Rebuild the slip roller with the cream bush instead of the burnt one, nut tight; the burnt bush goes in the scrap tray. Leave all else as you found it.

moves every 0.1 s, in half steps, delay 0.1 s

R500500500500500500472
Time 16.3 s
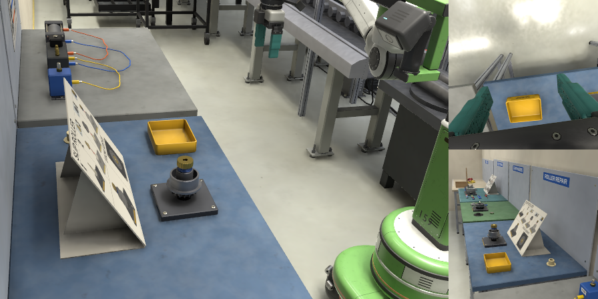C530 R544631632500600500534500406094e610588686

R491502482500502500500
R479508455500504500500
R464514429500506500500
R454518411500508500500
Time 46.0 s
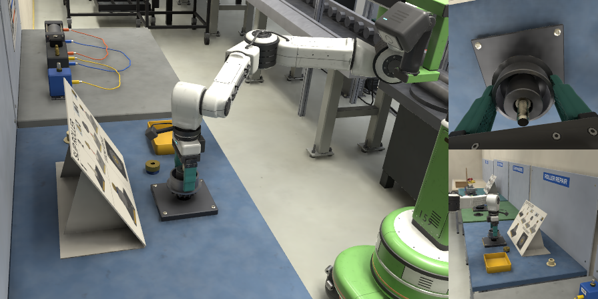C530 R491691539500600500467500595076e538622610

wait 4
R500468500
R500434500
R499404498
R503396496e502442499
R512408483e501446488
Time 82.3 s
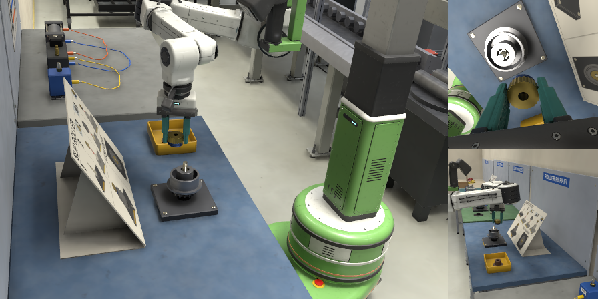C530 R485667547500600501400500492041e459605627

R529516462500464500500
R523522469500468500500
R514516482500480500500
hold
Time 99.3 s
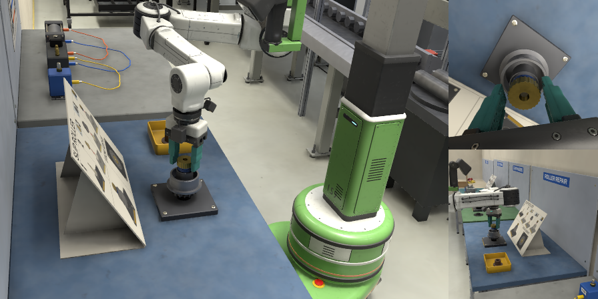C530 R490679539500600500596500471053e459610619

R501498502500392500500e500500500
R500500500500394500500
R500500500500394500500e500500500
R500500500500392500500
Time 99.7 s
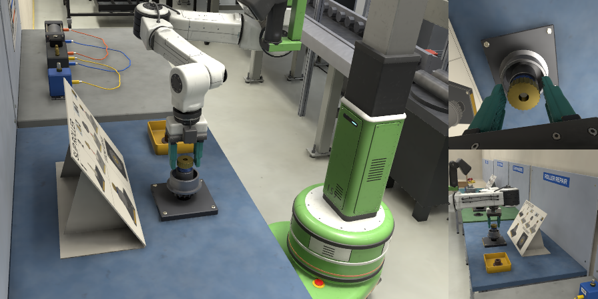C530 R490679539500600500588500547053e459611619

R500498500500392500500e500498500
R500498500500392500500
R500500500500392500500
R502500499500392500500e500498500
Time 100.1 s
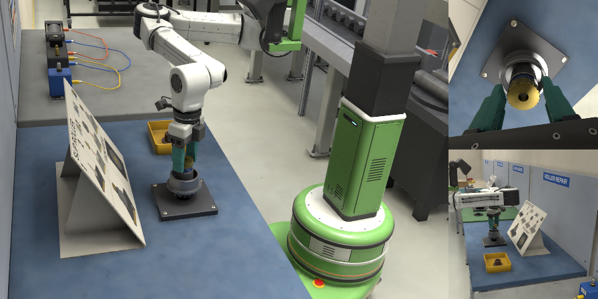C530 R490679539500600500529500596053e459612619

R500498500500394500500
R501498502500394500500
R500500500500392500460e499500503
R500500500500392500460
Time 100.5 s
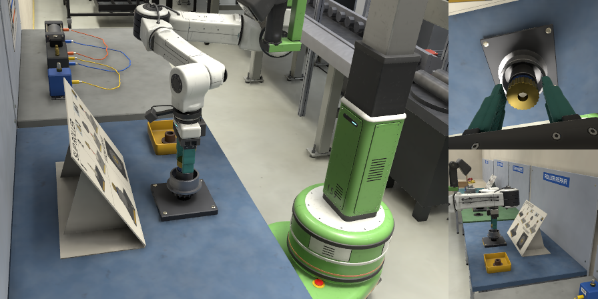C530 R491679539500600500453500588053e459612619

R500500500500400500460
R500500500499436498500
R501498502500482500500
R501498502500540500460e500494500
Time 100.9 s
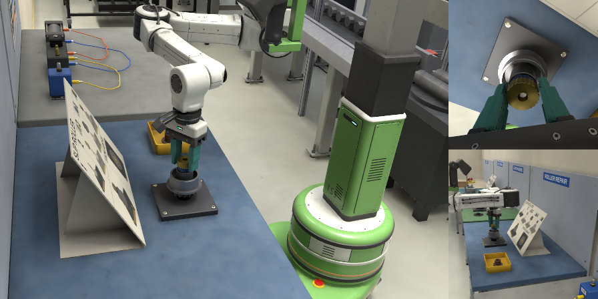C530 R491679539500600500418500557041e459613619

R501498502500586500490
R500500500500608500490e500496500
R501500502500612500490
R501500502500612500500e502492499
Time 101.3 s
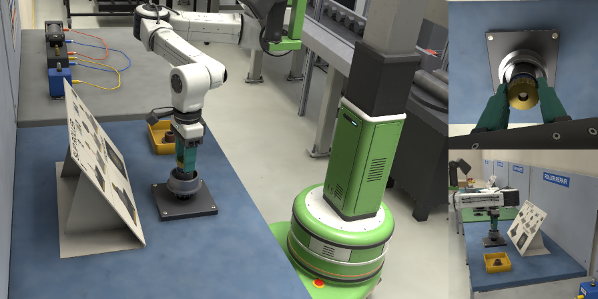C530 R491679539500600500474500597041e459612619

R501500502500612500500
R501500502500612500500
R500500500500610500500e500496500
R500498500500610500500
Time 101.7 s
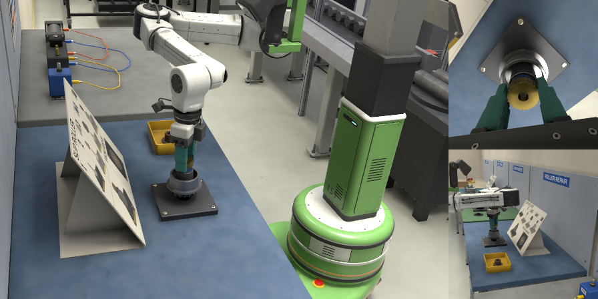C530 R491679539500600500552500585041e459611619

R500500500500610500500
R501498502500610500500e500498500
R500498500500610500500
R500498500500610500500e500494500
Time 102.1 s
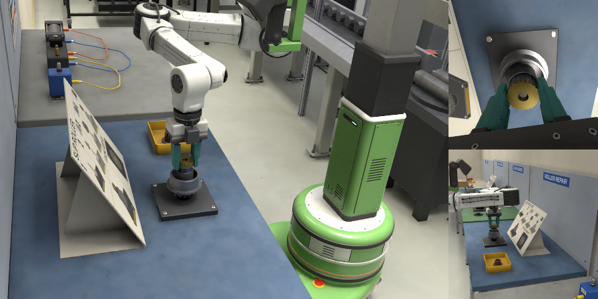C530 R491680539500600500598500521041e459611619

R500498500500612500500
R500498500500612500500e500498500
R500498500500610500500e500498500
R500498500500610500500e500496500
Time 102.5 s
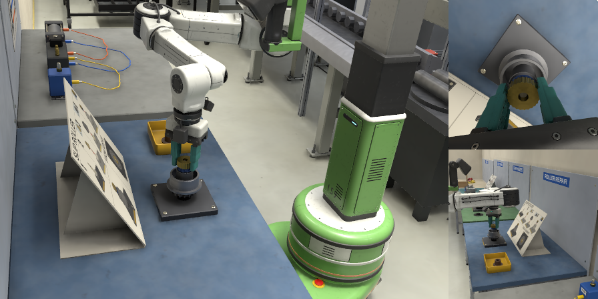C530 R491680539500600500583500444041e459611618

R498498501500610500500e502492499
R498498501500610500500
R498498501500610500500
R500498500500604500500e500494500
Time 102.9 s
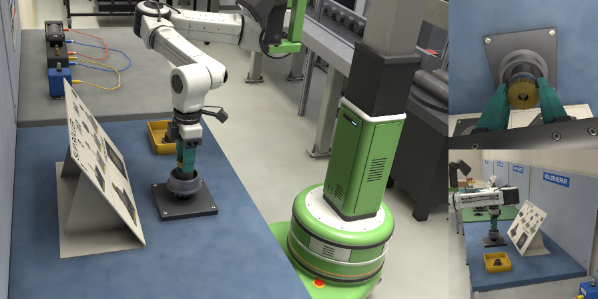C530 R491680539500600500518500402041e459610618

R500498500500594500500
R501498502500580500500
R501498502500566500500
R499500503500542500500
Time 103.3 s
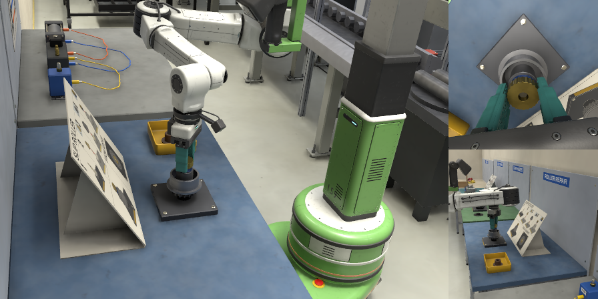C530 R491680539500600500461500408041e459610618

R500500500
hold
hold
R501500502500516500500
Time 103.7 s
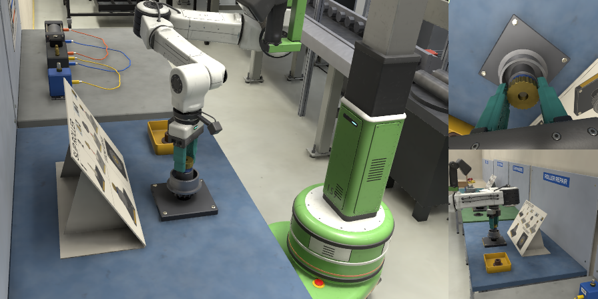C530 R491680539500600500455500411041e459610619

R501500502500526500500e500492500
R500500500500522500500
hold
hold
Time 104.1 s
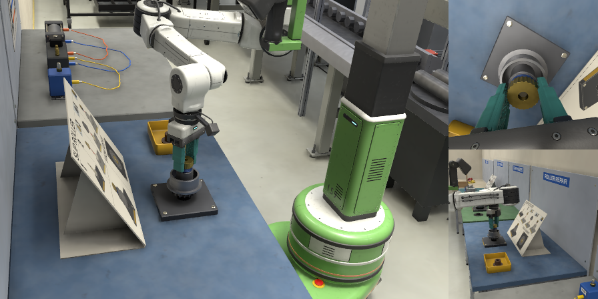C530 R491680539500600500444500417041e459609618

R500500500500500500517
hold
hold
hold
hold
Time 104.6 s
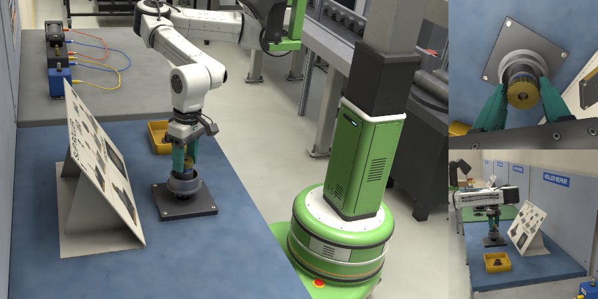C530 R490680539500600500444500417056e459609618

hold
R501494502500500500536
R501470502
R503442501
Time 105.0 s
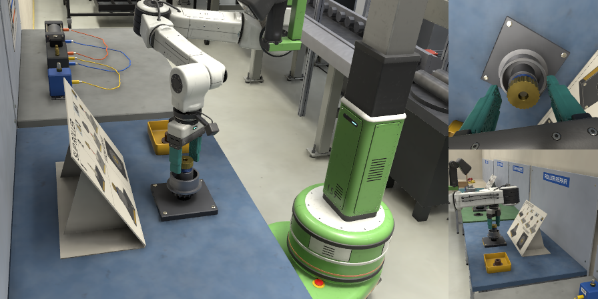C530 R491677539500600500444500417076e459608619

R508426503
R516424506
R532428511e510450502
R544438514
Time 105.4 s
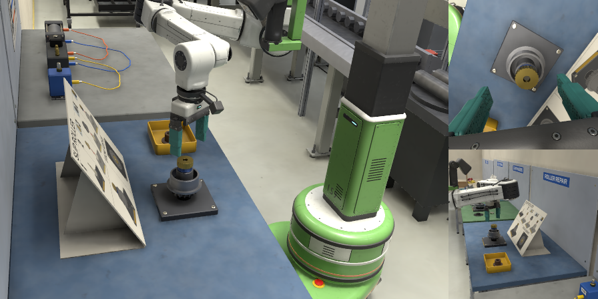C530 R494662540500600500444500417094e461599620

R547452515
R540468514
R524484509
R511496504
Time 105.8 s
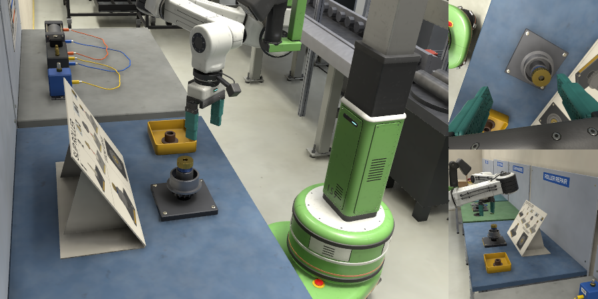C530 R502655543500600500444500417094e462593619

hold
hold
hold
hold
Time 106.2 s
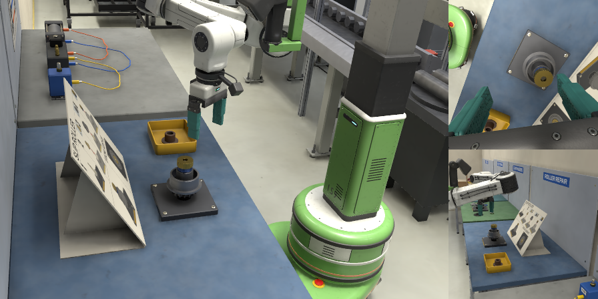C530 R503655543500600500444500417094e462593619

hold
R500498500
hold
hold
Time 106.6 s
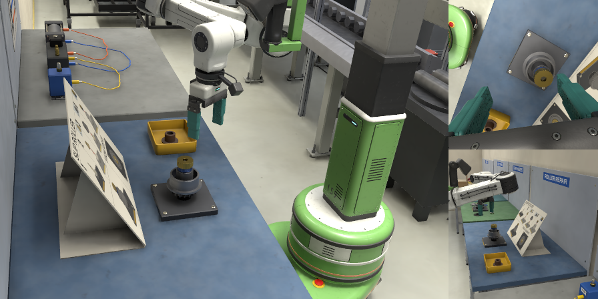C530 R502655543500600500444500417094e462593619

hold
R500500500
done
